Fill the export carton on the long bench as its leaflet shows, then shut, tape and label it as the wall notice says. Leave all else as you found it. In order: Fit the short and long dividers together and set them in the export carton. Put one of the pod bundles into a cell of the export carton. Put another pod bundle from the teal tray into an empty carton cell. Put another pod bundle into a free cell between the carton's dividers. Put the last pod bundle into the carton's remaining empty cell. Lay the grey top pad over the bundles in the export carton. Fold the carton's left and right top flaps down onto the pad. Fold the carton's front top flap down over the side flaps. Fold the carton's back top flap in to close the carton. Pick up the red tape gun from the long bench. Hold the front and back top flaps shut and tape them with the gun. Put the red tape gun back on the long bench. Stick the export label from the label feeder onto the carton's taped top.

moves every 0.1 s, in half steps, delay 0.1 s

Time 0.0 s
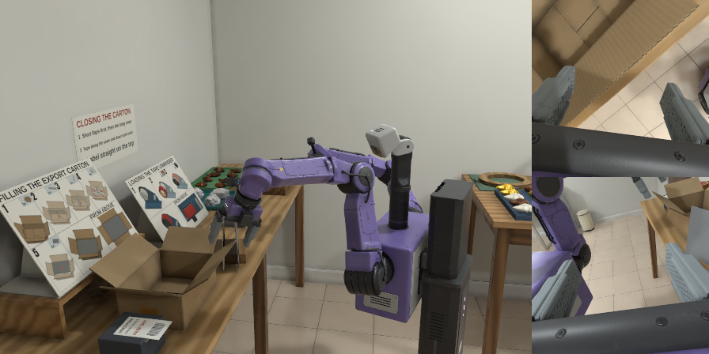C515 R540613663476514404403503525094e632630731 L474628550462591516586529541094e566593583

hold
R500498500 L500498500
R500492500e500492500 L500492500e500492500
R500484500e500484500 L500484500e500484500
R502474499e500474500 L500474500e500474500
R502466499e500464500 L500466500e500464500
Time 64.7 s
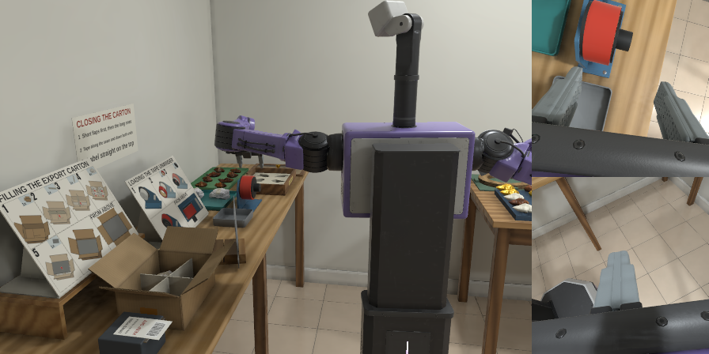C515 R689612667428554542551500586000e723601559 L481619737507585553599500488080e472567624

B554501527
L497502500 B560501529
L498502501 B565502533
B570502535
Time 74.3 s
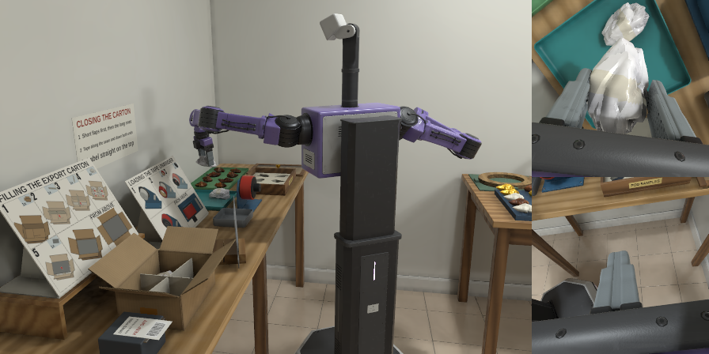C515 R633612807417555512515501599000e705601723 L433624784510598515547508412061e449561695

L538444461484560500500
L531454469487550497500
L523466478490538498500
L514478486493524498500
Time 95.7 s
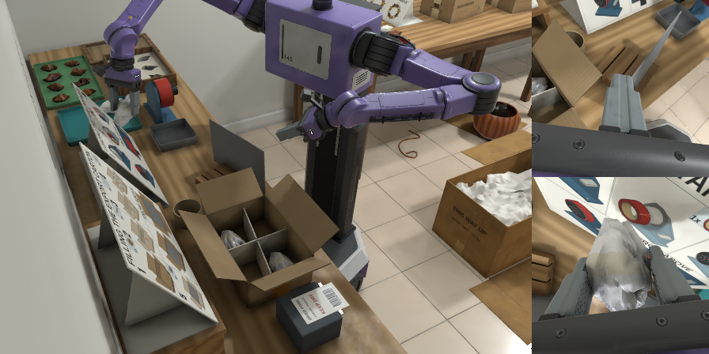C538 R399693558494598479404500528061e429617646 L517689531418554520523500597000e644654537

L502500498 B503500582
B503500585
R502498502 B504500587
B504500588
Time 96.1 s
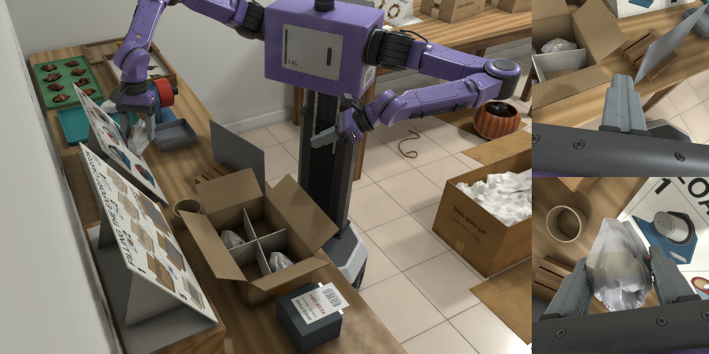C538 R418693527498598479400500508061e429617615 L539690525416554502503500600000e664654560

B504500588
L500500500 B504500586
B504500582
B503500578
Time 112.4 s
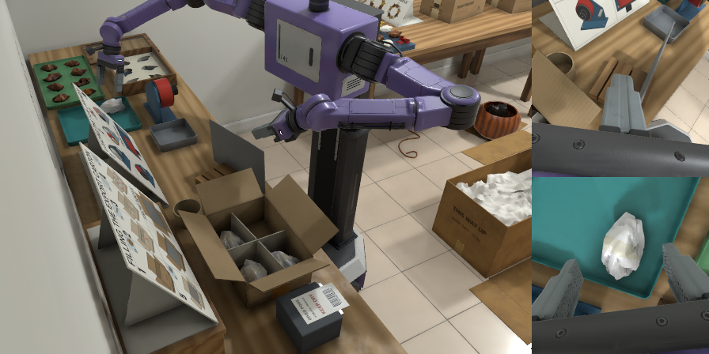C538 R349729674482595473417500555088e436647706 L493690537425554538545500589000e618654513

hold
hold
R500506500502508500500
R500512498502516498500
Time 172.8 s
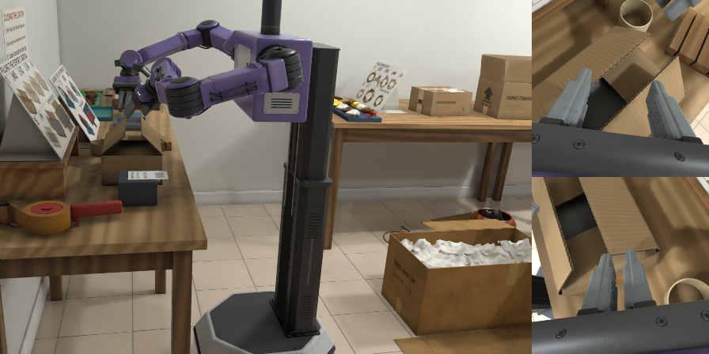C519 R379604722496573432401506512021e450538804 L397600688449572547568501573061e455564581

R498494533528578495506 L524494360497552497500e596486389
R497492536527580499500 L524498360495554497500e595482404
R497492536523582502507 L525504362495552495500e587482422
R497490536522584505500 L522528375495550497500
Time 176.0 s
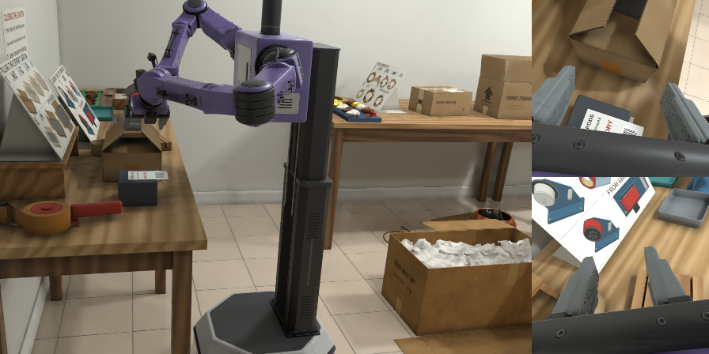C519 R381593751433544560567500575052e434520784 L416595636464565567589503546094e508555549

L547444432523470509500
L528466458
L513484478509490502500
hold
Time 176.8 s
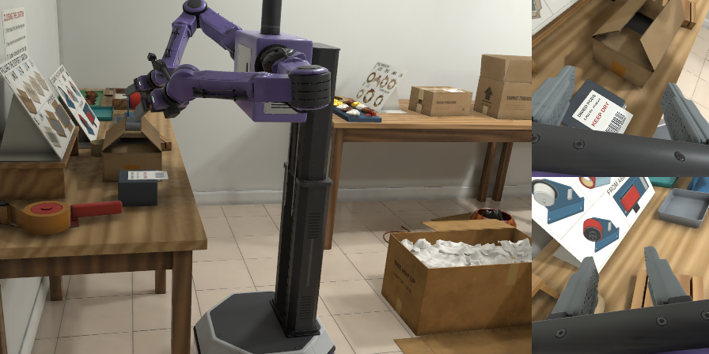C519 R381593751433544560567500575052e434520784 L424586626449554567580500560094e525548549

hold
hold
hold
R502498500
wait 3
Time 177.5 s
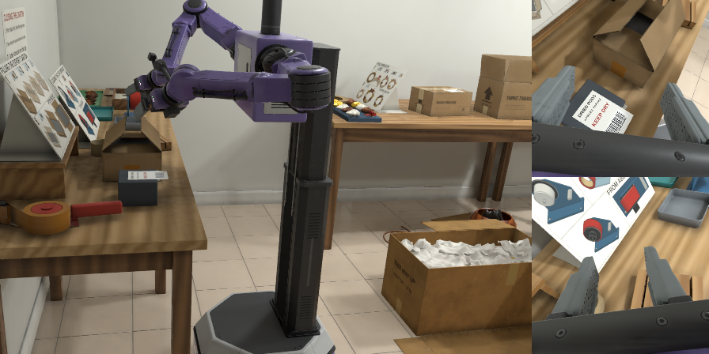C519 R382593751433544560567500575052e434520784 L424586626449554567580500560094e525548549

hold
B500500502
B500500508
B501500517
B501500528
R501500496 L501500496 B502500537
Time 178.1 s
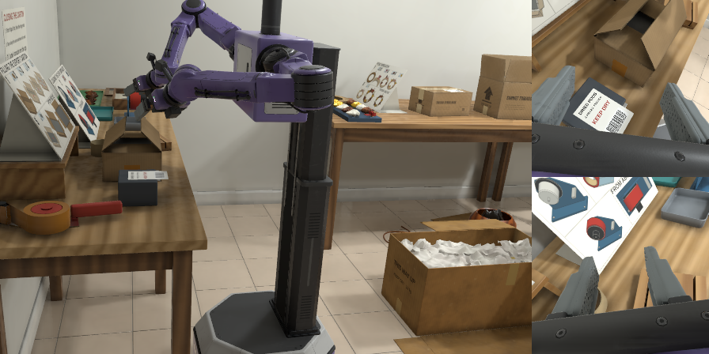C519 R379593747431544558564500577052e430520781 L426586623447554565578500563094e531548550

B502500546
R501500496 B502500553
B502500561
L502500500 B503500567
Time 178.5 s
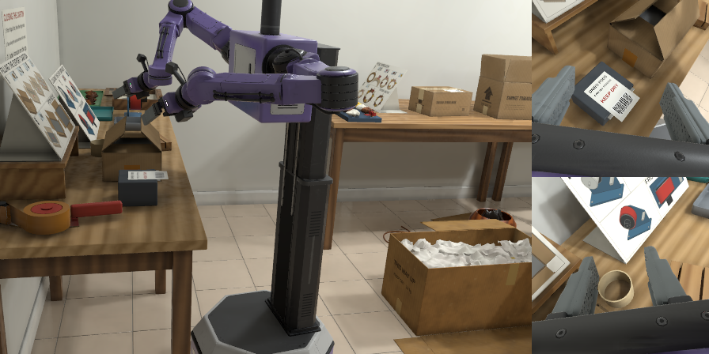C519 R372593728424544548554500584052e416519767 L434586611439554558569500573094e550548553

B503500573
R500500498 B503500578
L502500500 B503500583
B504500586
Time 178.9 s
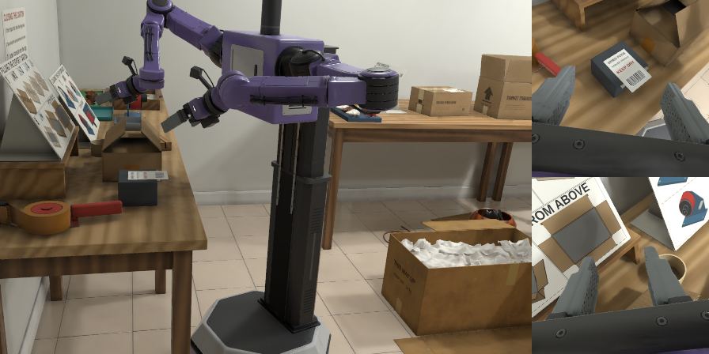C519 R365593696416544531535500594052e399519742 L450586595428554544552500585094e576548563

B504500587
B504500588
R500500498 B504500588
B504500587
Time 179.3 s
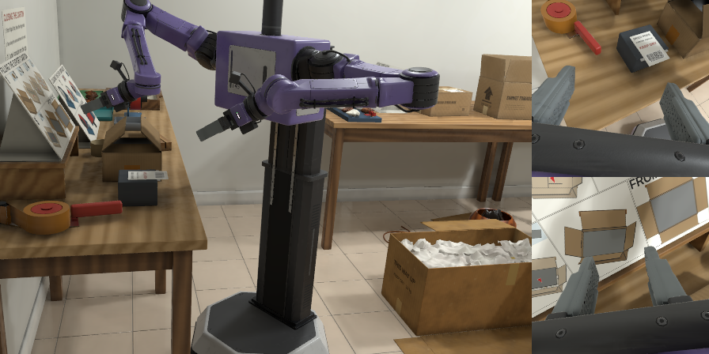C519 R365593658411544510511500599052e387519711 L473586581420554525530500595094e603548581

B503500584
B503500580
R500498502 B503500576
B503500570
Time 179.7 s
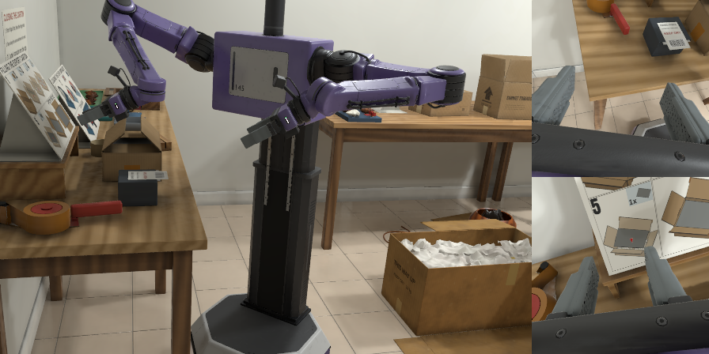C519 R376593619411544486485500599052e384519681 L500586573416554503504500600094e623548603

R499500502 B503500564
B503500557
L498500500 B502500549
B502500540
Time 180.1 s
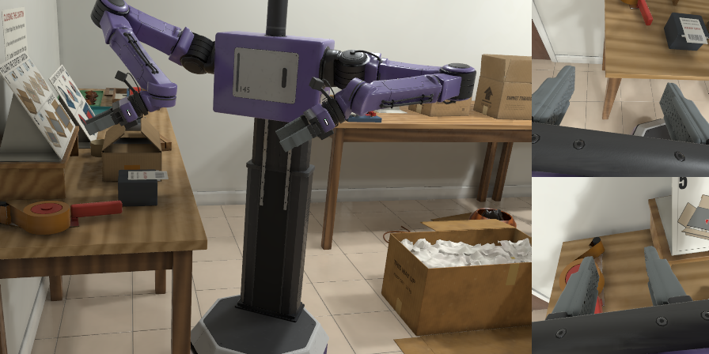C519 R387593599414544473470500595052e385519658 L516586571417554491489500599094e635548622

R499500502 B501500531
B501500522
L498500500 B500500513
R497500503 L496500501
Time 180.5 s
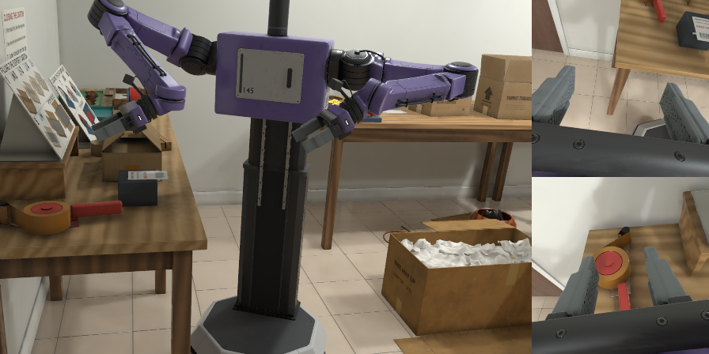C519 R394593588417544466462500592052e387520650 L526586571418554484481500598094e638548630

hold
R499500502
hold
hold
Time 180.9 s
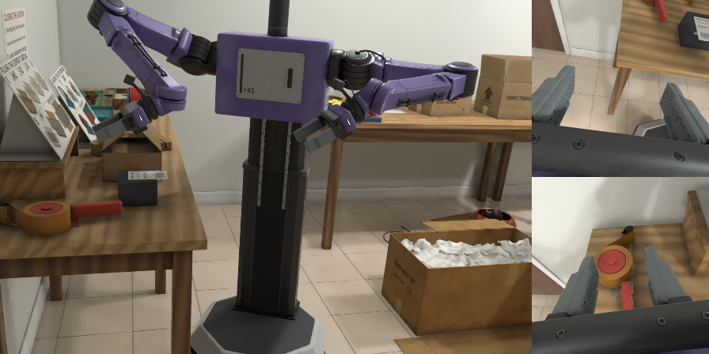C519 R394593588417544466462500592052e387520650 L525586572418554484480500598094e638548630

hold
R501518498
R501538496
R502568493
R504590491500498500500
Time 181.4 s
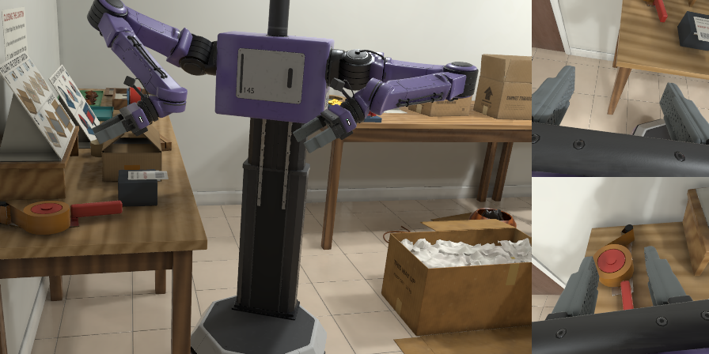C519 R394598588417544466462500593052e387522647 L525586572418554484481500598094e638548630

R505610488
R505620488
R506622490
R504614493
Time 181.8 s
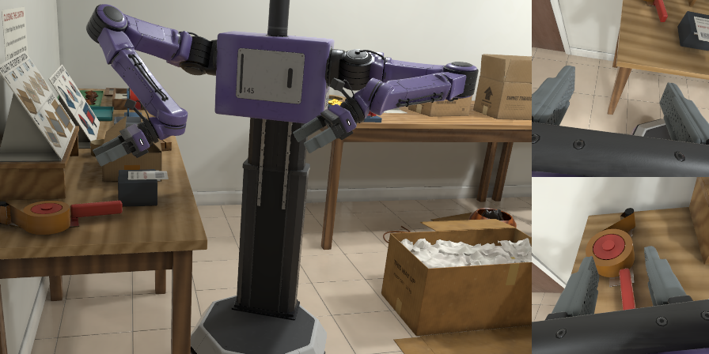C519 R395613586417543465462500592052e390532635 L525586572418554484480500598094e638548630

R505596495
R503574497
R502546500
hold
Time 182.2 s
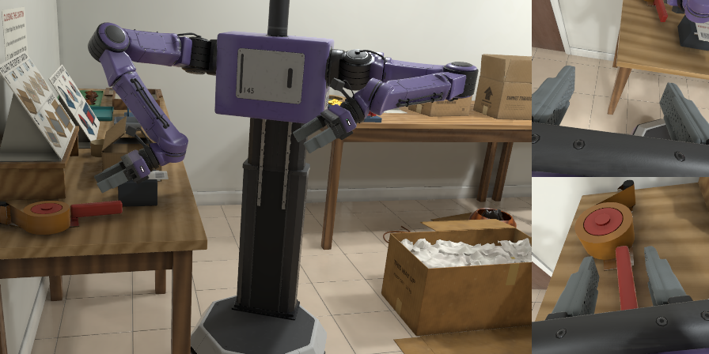C519 R395628585417543465461500592052e393541630 L525586571418554484480500598094e638548630

hold
hold
hold
R495520497
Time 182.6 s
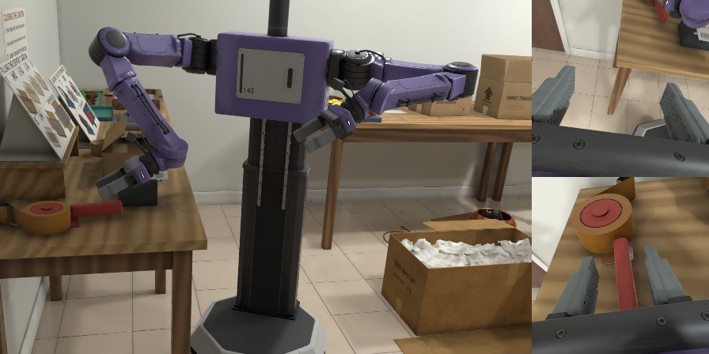C519 R395630585417544465461500592052e393542629 L525586572418554484480500598094e638548630

R488542495
R486560493
R485566491
R486564493
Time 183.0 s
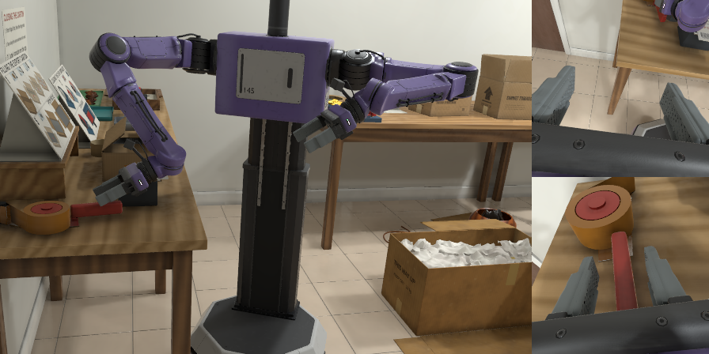C519 R393638584417544465461500592052e394548628 L525586572418554484480500598094e638548630

R488560495
R491542498
hold
hold
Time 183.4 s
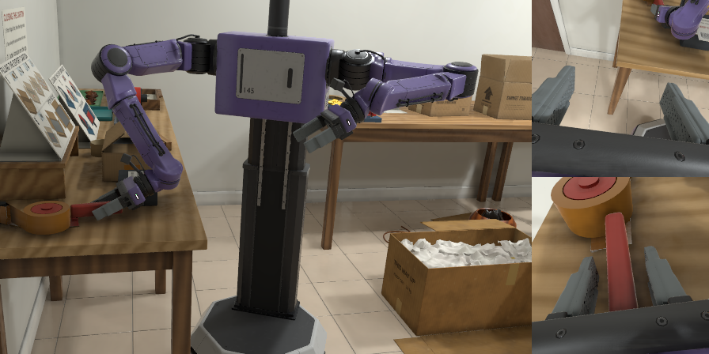C519 R392646583417544465461500592052e395553627 L525586572418554484480500598094e638548630

R500500500500500500460
R500500500500500500460
R500500500500500500460
R500500500500500500490
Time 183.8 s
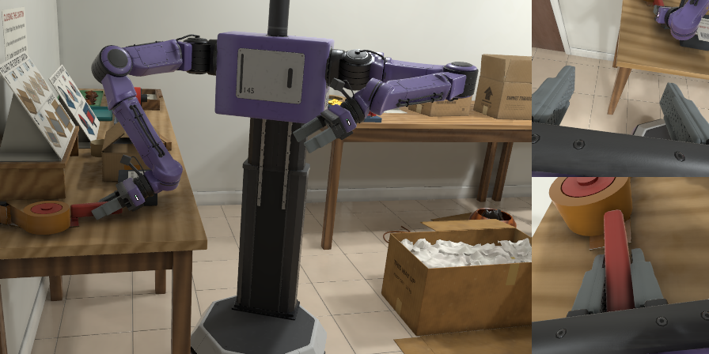C519 R392646583417544465461500592026e395554627 L525586572418554484481500598094e638548630

R500500500500500500490
R500500500500500500490
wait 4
R498482499504500491500
R496462499508500482500
R491436496512500468500
R489418497515500461500
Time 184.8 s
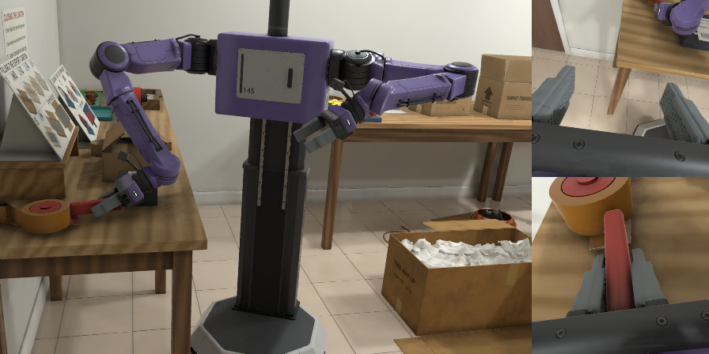C519 R391641583421552467461499592026e390549633 L525586571418554484481500598094e638548630

R486404495518502456500
R484398494517502454500
R482396492517502454500
R479398489517500454500
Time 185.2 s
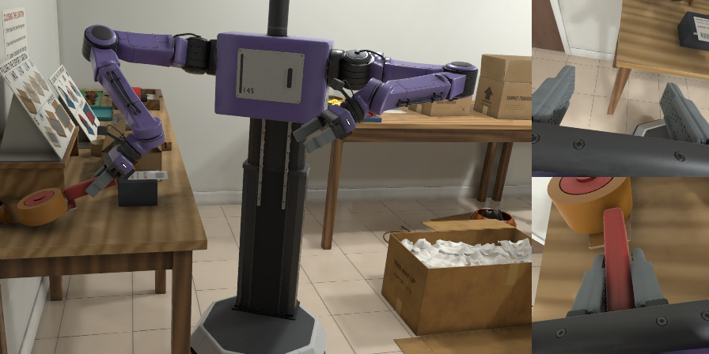C519 R389626582439575475462499592026e380540653 L525586572418554484481500598094e638548630

R474402486518500456500
R467408484518500456500
R458414482516500457500
R454420481516500457500
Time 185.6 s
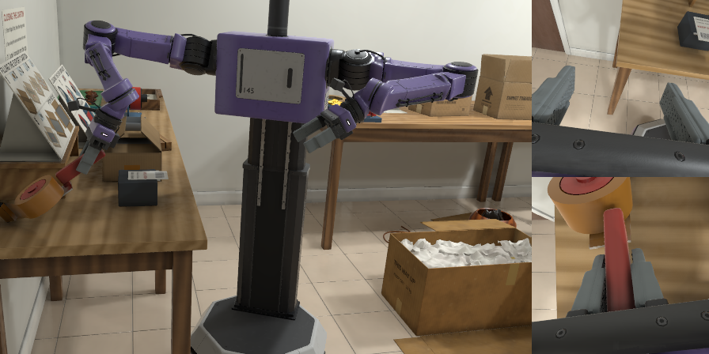C519 R384612580462591485461499592026e377538664 L525586572418554484481500598094e638548630

R449424478517500454500
R445426477518500456500
R440418474518500456500
R439408472516500457500
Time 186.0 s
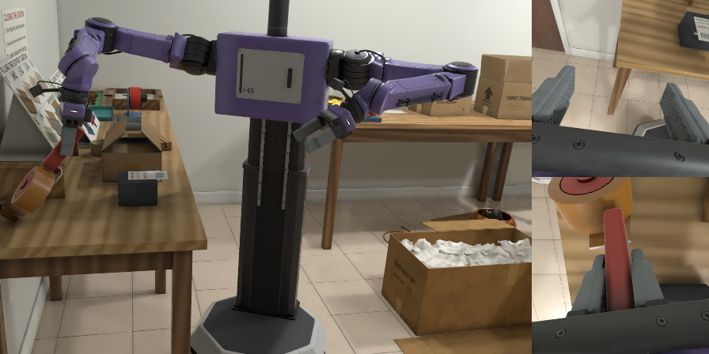C519 R375600577489599496461499592026e378535662 L525586572418554484480500598094e638548630

R453394479516494459500
R477386491513486462500
R525390516510474473500
R570402538504464484500
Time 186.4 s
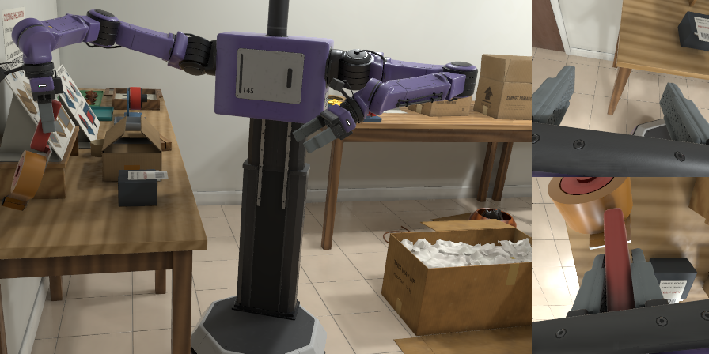C519 R370584575512599506456500590026e382529654 L525586571418555484480500598094e638548630

R603412556500458492500
R617420563499454494500
R620424566499452494500
R622426564500452492500
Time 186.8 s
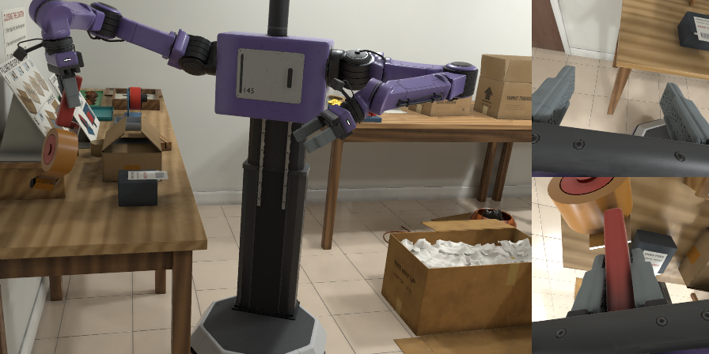C519 R387570584515598510436502576026e381525662 L525586572418554484481500598094e638548630

R620426564500452492500
R622424564500454492500
R622422566498454492500
R620424566498454492500
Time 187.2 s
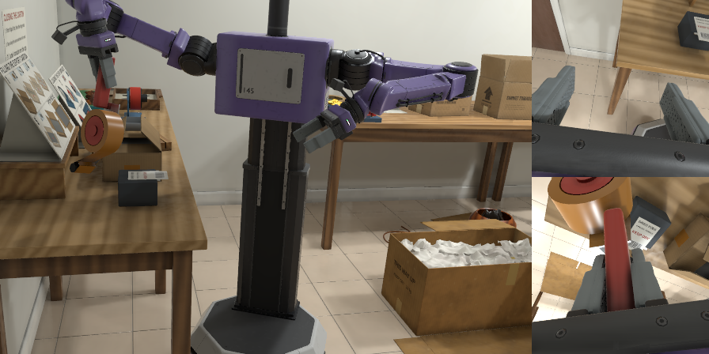C519 R406559594517597515418505557026e381521666 L525586571418554484481500598094e638548630

R617426563498454492500
R610432559498458492500
R593440551498464492500
R574454541499472494500
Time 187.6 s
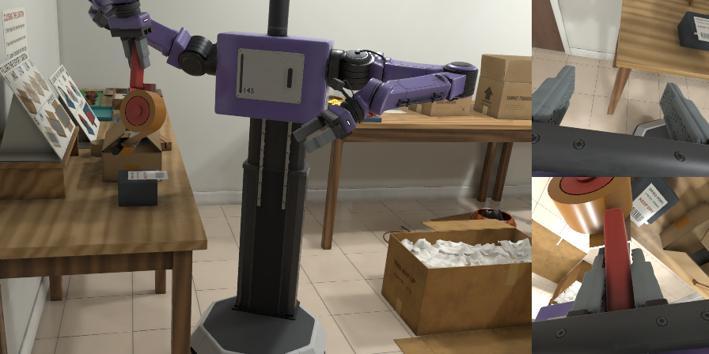C519 R424547603518597519407510536026e383517668 L525586571418554484481500598094e638548630

R546470527497482497500
hold
hold
hold
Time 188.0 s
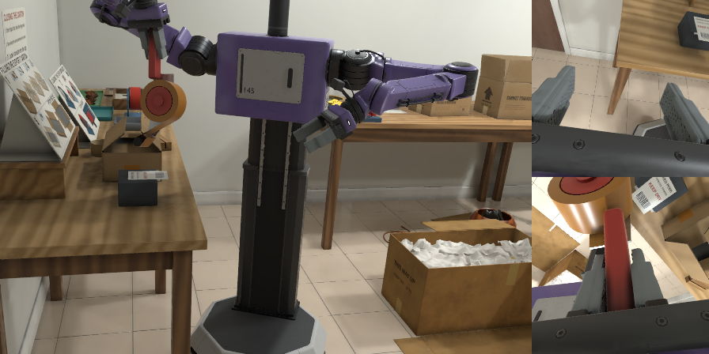C519 R430544607517597519405511529026e384515668 L525586572418554484481500598094e638548630

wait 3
R502498500
R502498500
hold
R502496500
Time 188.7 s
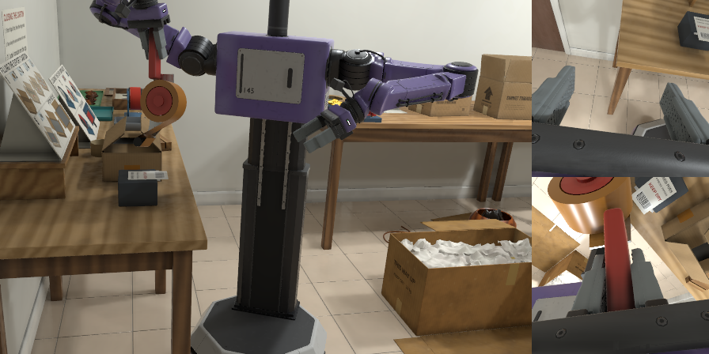C519 R430544607517597519405511529026e384515668 L525586571418554484480500598094e638548630

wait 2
B498500497
B492500488
B482500474
R500496508498500499500 B472501459
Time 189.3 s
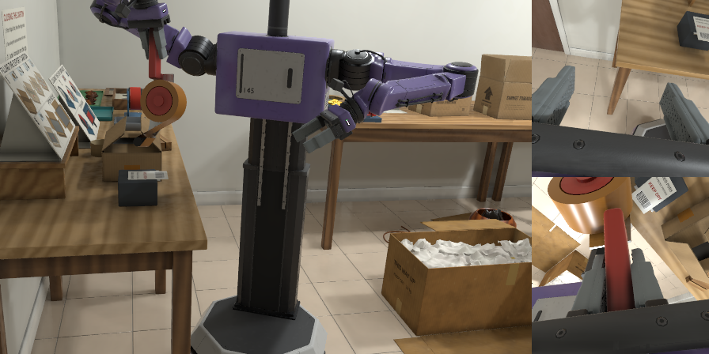C519 R429544609518597519405511531026e384515674 L524586572417554485482500598094e637548629

L499496511 B464502446
B457503435
R500496506 L497498505 B452503429
B448504424
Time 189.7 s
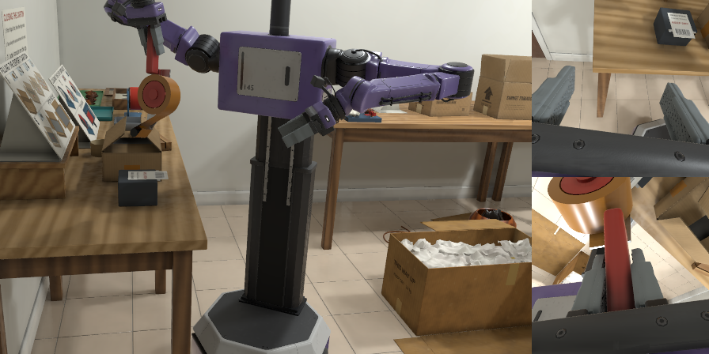C519 R423544639521597516412512545026e390515713 L510586587416555499498500600094e631548624

R502496501 B446504421
B446504420
B448504424
B451503429
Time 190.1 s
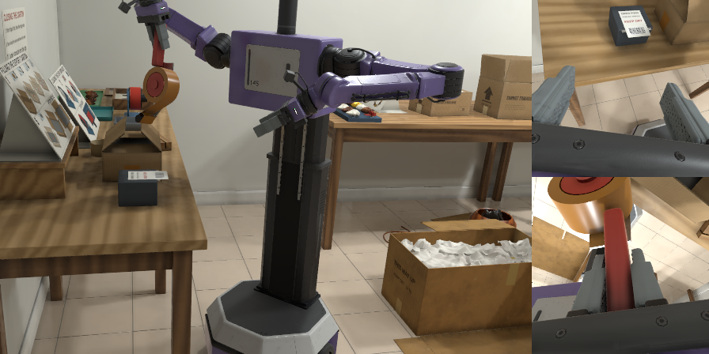C519 R423544681524597510424512564026e407515760 L496586611418555517521500598094e622548619

B456503437
R502498493 B463502447
B471502457
L501502496 B480501472
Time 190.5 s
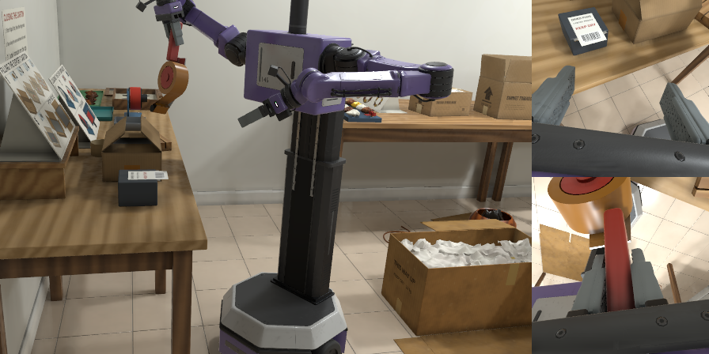C519 R430544713525597506436512576026e426515791 L490586631422554531537500593094e615548617

B490501486
R498498492 L500502494 B501501491
R498498490 L500502494 B513500482
R496498493 B525500463
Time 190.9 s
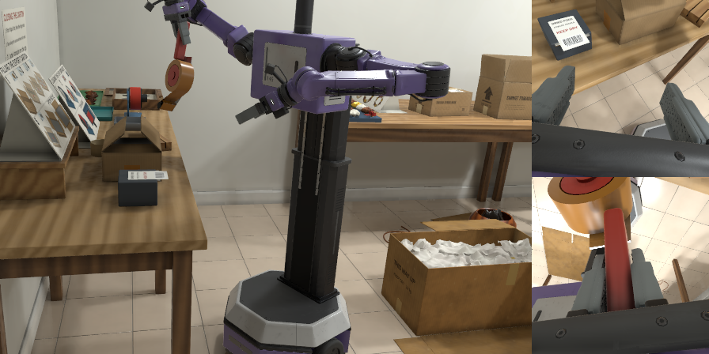C519 R432544719525597505439512579026e429515795 L489586635423554534541500591094e612548615

L493502498 B535499446
B543498433
R493500504 B548497425
L497500503 B550497422
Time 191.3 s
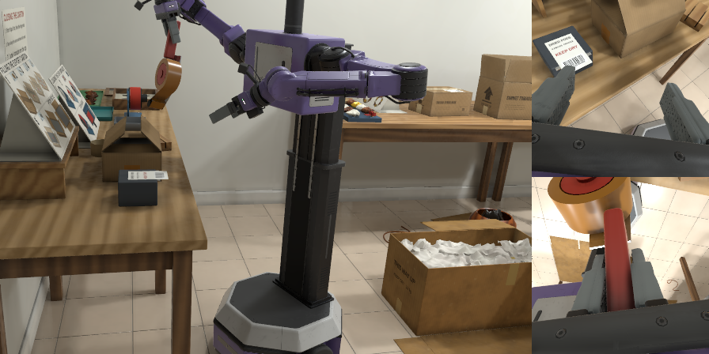C519 R417544727526597501454512588026e428515803 L458586635431554547556500583094e579548595

R500498502 B549496424
B545497430
B539497441
B529498456
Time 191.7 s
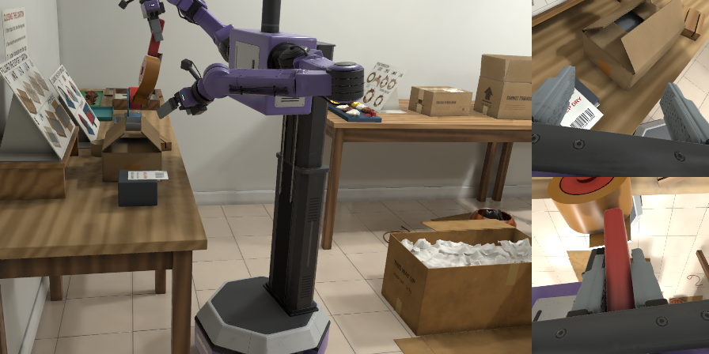C519 R404544739526597496470512595026e429515812 L429586641440555559570500572094e537548579

B519499472
R508494498
L512496497
hold
